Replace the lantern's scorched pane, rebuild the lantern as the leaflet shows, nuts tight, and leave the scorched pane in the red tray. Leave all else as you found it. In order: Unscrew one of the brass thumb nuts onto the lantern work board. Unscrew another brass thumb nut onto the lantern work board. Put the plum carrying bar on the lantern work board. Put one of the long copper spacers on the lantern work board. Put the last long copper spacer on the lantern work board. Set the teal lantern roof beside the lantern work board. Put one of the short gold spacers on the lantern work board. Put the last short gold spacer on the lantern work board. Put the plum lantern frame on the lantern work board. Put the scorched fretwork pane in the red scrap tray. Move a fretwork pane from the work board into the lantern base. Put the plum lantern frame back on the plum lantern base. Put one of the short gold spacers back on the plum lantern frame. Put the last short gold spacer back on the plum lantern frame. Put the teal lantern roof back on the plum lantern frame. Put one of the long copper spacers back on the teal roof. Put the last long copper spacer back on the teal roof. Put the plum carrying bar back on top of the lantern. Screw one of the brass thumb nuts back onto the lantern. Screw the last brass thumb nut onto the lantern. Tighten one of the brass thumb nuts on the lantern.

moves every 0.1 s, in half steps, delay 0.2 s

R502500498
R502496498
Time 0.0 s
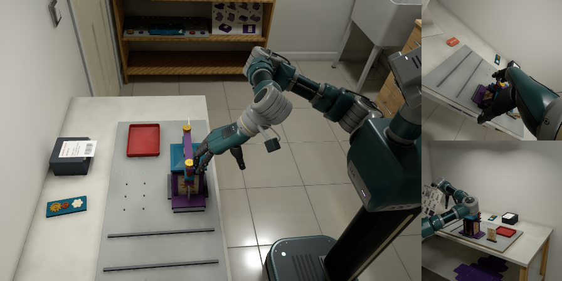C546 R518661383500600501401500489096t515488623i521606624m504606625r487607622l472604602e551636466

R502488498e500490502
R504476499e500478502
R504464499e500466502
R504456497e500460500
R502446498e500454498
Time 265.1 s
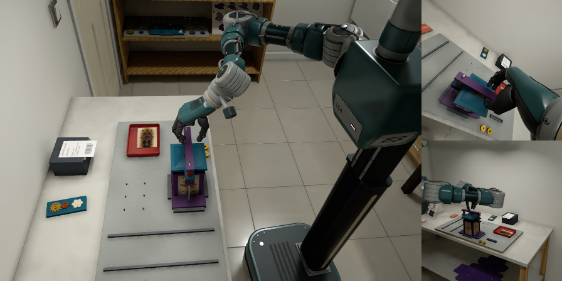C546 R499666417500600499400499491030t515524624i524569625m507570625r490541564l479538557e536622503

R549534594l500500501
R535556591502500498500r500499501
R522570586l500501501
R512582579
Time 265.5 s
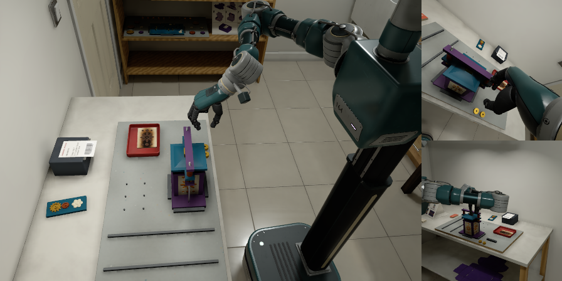C546 R509672437500600499400500491030t515524624i524569625m507570625r490541566l479538559e554620520

R507590570
R502600558
R500606546
R501610532
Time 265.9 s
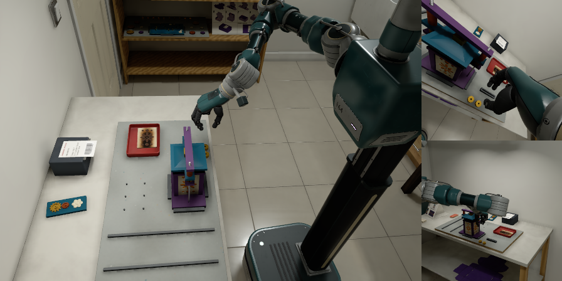C546 R510690451500600500400500491030t515524624i524569625m507570625r490540566l478539559e567619527

R502606520e489526491
R501586510
R500560504
R502532500500500502500
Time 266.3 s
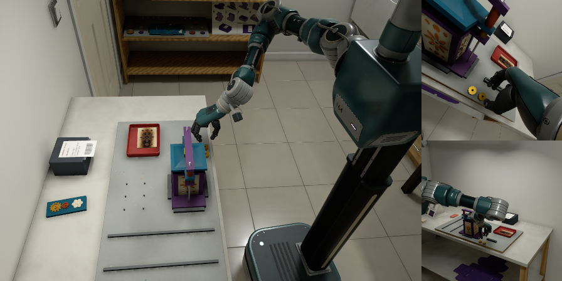C546 R509711457500600500400500490030t515524624i524569625m507570625r490540566l478539559e566624525

R504514500
hold
R502502498
hold
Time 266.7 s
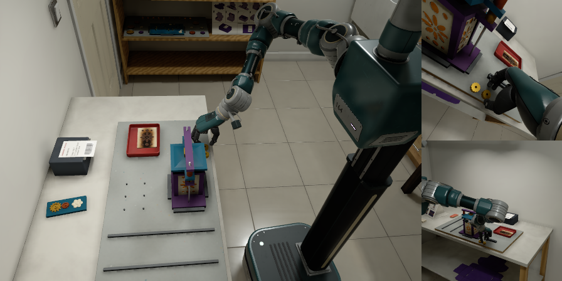C546 R509716457500600500400500490030t515524624i524569625m507570625r490540566l478539559e565626524

hold
hold
R502508500
R504518500t500502500i500498500m500498500
R504518498t500504500i500496500m500495500
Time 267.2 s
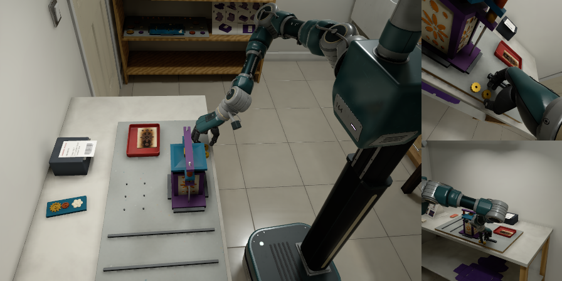C546 R509716457500600500400500490030t515524624i524569625m507570625r490540566l478539559e565627524

R502510498i500496500
Rt500503500i500496500m500495500
Rt500503500i500496500m500496500
Rt500499500i499500500m499500500
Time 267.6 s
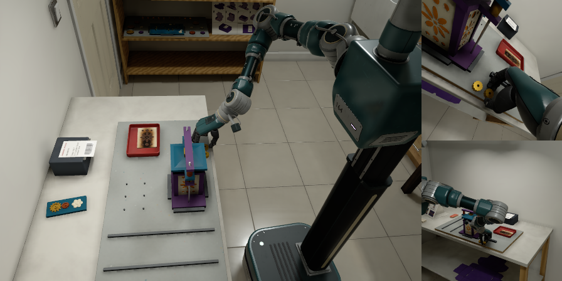C546 R509720457500600500400500490023t515528624i524566625m507565625r490540566l478539559e564628524

Rt501506499i499498499m500498499r500500499l500500499
Rt501512497i499496499m500495498r500500497l501500497
Rt501515496i499493498m500493497
Rr500500497l501501497
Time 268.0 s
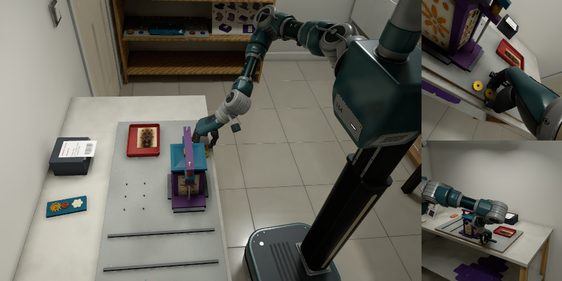C546 R509720457500600500400500490020t515529624i523564625m506564625r490540565l478539559e565628524

R502496498t501514496i499492498m499492497r500500497l501500498
R502490498r500500497l500500498
R502470496500496500500r500500497l500500498
R505442491500490500500r500500497l500500498
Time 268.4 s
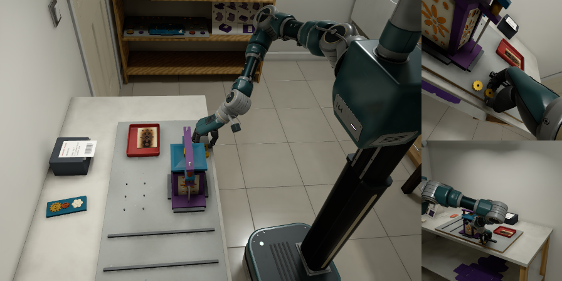C546 R509719457500600500400500490018t515530624i524563625m506563625r490540561l479540555e565628524

R510418479500476500500
R517404464500456500500r500501498l500501498
R519404450500438500500t500516495
R521414444500426500500i499492497m500492497
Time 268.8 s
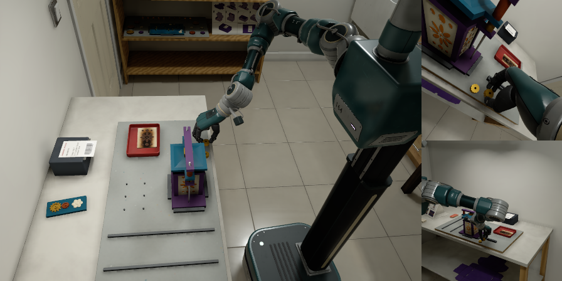C546 R510707455500600500402500479018t515530624i524563625m506563625r491540558l479540553e568621527

R520426440500422500500t501517495r499501499l500501499
R518436440500422500500
R516444440498420498500r499501499
R515450442498420498500
